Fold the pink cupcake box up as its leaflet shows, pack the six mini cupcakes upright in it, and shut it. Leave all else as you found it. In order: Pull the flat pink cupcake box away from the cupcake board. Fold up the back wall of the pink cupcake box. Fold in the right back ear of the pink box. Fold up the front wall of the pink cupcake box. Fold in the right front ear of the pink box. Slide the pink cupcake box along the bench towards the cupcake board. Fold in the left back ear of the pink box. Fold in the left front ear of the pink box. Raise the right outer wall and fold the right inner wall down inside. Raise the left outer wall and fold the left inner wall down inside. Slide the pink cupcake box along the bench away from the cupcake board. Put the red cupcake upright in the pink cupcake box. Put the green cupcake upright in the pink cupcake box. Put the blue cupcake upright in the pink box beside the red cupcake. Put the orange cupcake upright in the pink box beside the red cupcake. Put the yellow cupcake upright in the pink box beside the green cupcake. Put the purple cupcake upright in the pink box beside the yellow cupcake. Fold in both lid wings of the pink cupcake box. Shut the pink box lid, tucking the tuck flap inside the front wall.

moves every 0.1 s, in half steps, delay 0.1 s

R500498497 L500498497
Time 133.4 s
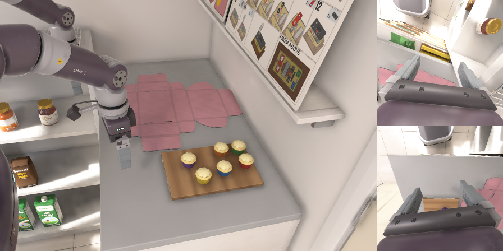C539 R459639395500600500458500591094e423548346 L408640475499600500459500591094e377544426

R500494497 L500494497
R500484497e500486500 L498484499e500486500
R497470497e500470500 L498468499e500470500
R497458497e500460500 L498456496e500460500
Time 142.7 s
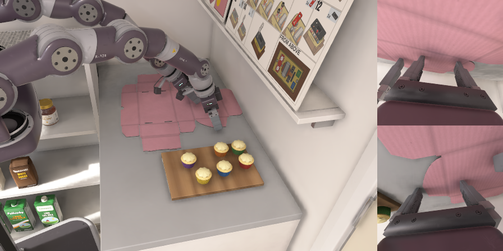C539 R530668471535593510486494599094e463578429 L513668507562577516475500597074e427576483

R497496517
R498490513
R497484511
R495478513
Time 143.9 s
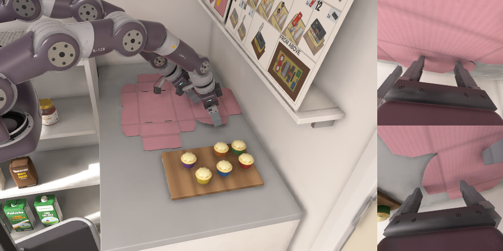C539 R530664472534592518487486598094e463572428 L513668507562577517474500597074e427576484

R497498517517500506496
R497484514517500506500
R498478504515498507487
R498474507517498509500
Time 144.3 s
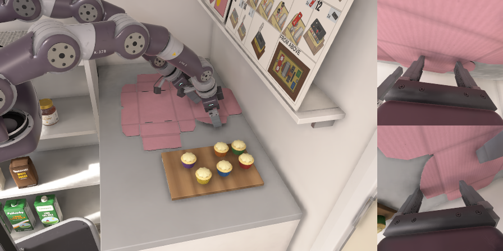C539 R530664473529591529488474596081e465573425 L513668508562577517475499597075e427576484

R497474514520498509487 L497514491
R497480514520496509500
R497492511518496508483
R499500501
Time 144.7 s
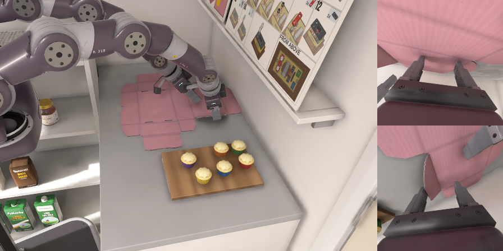C539 R529659475523588541488461591055e466571422 L513668507562577517474500597074e427576484

R499506493504500502476
R500508483
R501510480
R500504486
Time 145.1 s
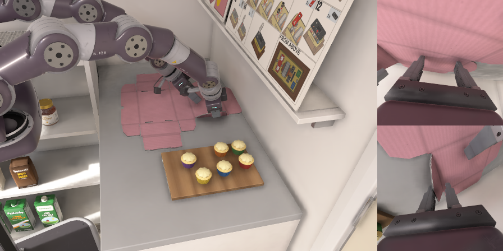C539 R530661473521587544488458590028e467572419 L513668507562577517474500597074e427576484

hold
hold
R497500500500500500472
hold
hold
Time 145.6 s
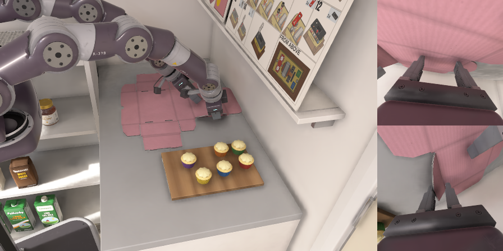C539 R530661472521587544488458590028e468571418 L513668507562577517474500597074e427576484

hold
hold
hold
R499500496 L469484493500498503500
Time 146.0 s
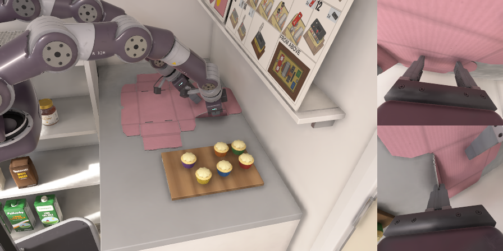C539 R529661473521587545487457589003e468571418 L513668507562577516475500597074e427576484

R496496498 L439460491500498503503
R490494510497494500500 L421460481
R488492522499486496500 L407484469
R489490529500482494500 L401496465499502501500
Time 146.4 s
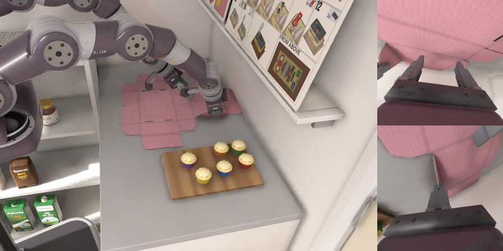C539 R529660473521587545485457589002e467571419 L503662505561577517474499597077e424564483

R489490529502482493500 L401500465
R486490529502480493500 L402502463501502501500
R485488531502480493500 L402502463501502501503
R485490531503482494500 L402502463499504501500
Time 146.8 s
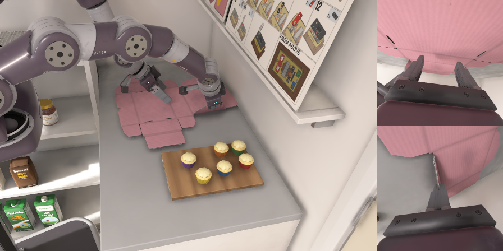C539 R527659480518586548471458586002e466572421 L482662497561577516475499597077e418554480

R485490531503482494500 L403502465
R482492531503480494500 L408512464500504500500
R482490528503482494500 L416522467
R488492517502490496500 L450530479
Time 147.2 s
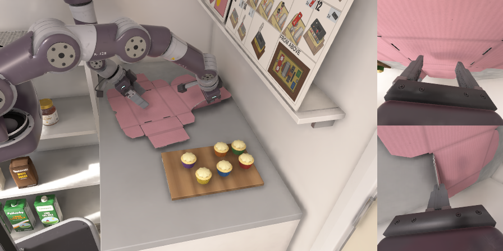C539 R524657487514584552458458580002e465574423 L462663489562577515478500597080e413550477

L482530492
L496520498
Le536508512
Le536506512
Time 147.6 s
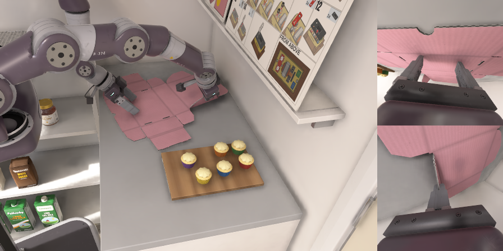C539 R523656489513583553453458578002e465574424 L456667487563577515478499598080e413553477

Le536506512
R499498499
hold
R497494500500500497500
R492478497507498487500
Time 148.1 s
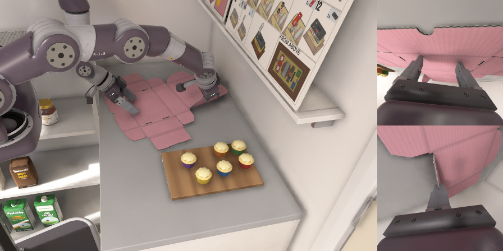C539 R523656489513583553453458578002e465575424 L456667487563577514478500598080e413553477

R485462495513498476500
R479454490514500471500
R475456488514500471500
R472460485513498473500
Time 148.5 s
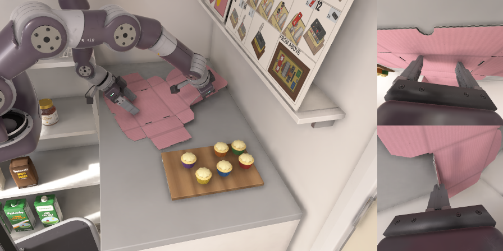C539 R520650488527575560446460574002e459565422 L456667487563577515478499598080e413553477

R469464485513498473500
R465468483513498473500
R459472483513498473500
R455476485515496475500e440514463
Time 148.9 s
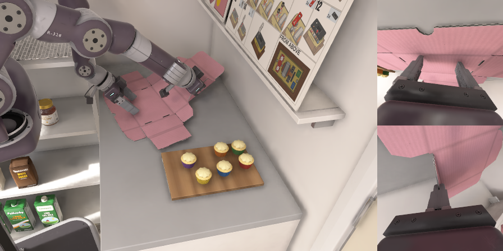C539 R515641485543559568438465570002e444568413 L456667487563577515479498598080e413553477

R459482486512496478500
R485500495501498499500
R507526504491498520500 L496516498494500503500
R522528515485498528500
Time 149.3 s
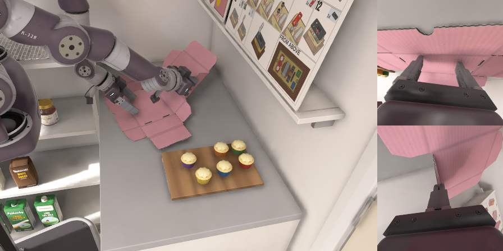C539 R510637482552546572433470567002e436568408 L456667487563577515479498598080e414553477

R522526512487500527528
R511512497493500515500
R503496480497502506516
R505486459501502507500
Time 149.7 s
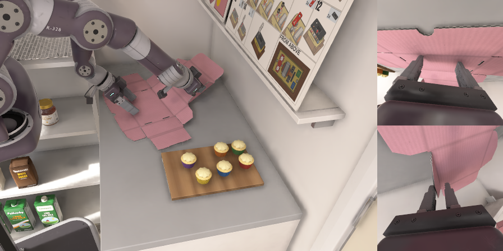C539 R514642484541561568437465570030e447562414 L456667487562577514478500598080e413553477

R511492445502502514491
R528506460502504523500
R540524481502506531492
R543532493502506534500
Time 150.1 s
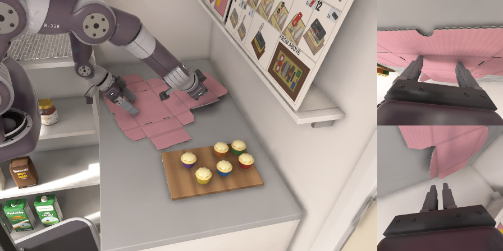C539 R517640475537564568443458570017e452557411 L456667487563577514478500598080e414554477

R541534494502506534492
R541540497503504533500
R540550501506502530500
R531564512508500526500
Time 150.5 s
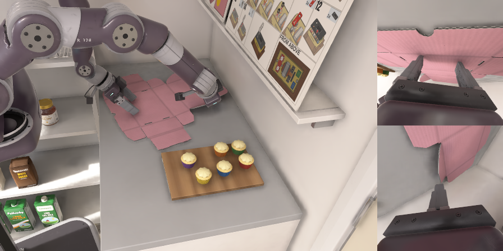C539 R527648474522570568458444571000e466564412 L456667487562577514478500598080e413553477

R516574526509498519500
R494562549510496510500
R475540570507498504500
R467514575
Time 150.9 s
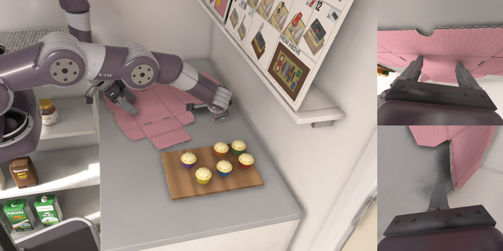C539 R530663480509569572466434567000e471587413 L456667487562577514478500598080e413553477

R467494567
R475468543501498501500
R480444519498496504500
R472422499496494504500
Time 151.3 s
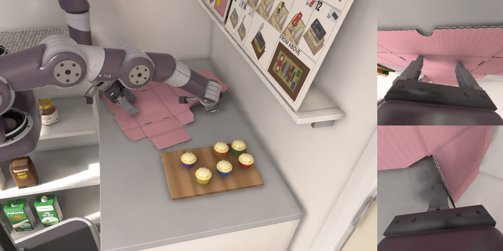C539 R524663492508568573467433567000e468588420 L456667487563577514478500598080e414553477

R459408489494492506500
R444406479494490508500
R431414471494488511500
R420430465491488511500
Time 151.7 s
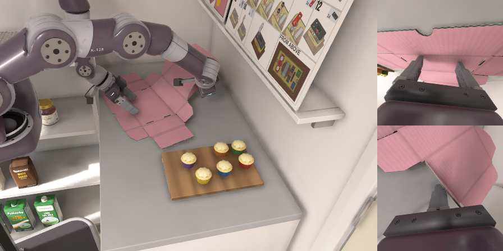C539 R516646490502571570466434567000e465567419 L456667487563577515478499597080e414553477

R411444461491488511500
R401464459491488511500
R396484460488486511500
R399506466483482511500
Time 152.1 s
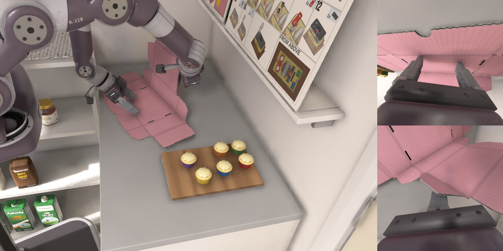C539 R498634481492575566466436569000e458547415 L456667487562576516478498598080e414553476

R404522475477478511500
R424530489474476502500
R448532503476474492500
R471536508479472487500
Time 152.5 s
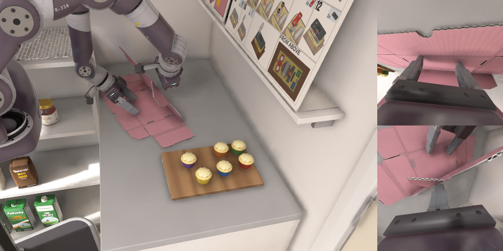C539 R480638475480584551458446573000e451541417 L456667487563577514478500598080e414554477

R491540511482472484500
R501540513485472481500
R507540513488472481500
R509538516489472480500 L494510500
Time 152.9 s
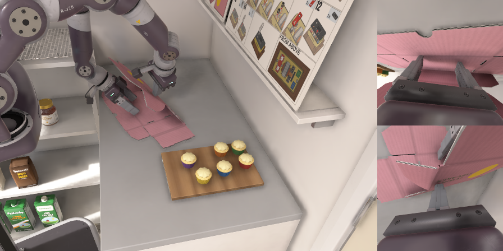C539 R477646477482592535438462568000e450545424 L456667487563577514478500598080e414554477

R511536517491470481500 L494508500
R511532517489470483500
R511530517491470484500
R500528511492474488500
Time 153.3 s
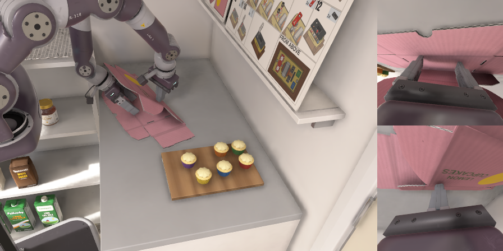C539 R480654480488596524419476554000e450552431 L456667487562577514478500598079e414553477

R489528503492480491500
R487526501496488496500
R490524498499496499500 L496508498
R490516495
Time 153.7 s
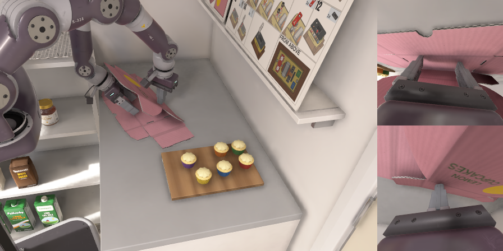C539 R480658482492598517410485542000e449556434 L456667487563577514479500598079e414554477

hold
hold
hold
R494512497
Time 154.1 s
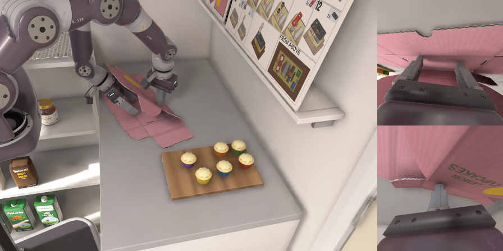C539 R479659482492598517410485542000e449556434 L456667487563577514479500598080e414554477

hold
hold
hold
hold
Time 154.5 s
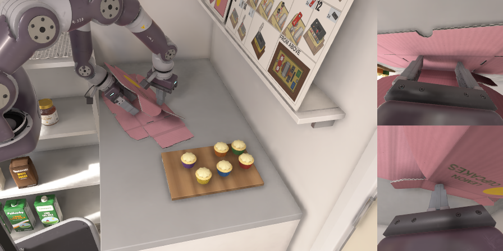C539 R479659482492598517410485542000e449556434 L456667487563577514479500598080e414554477

R497492494504514507500
R499474490510528513500
R493464484509532516500 L497508500
R489462480509530516500
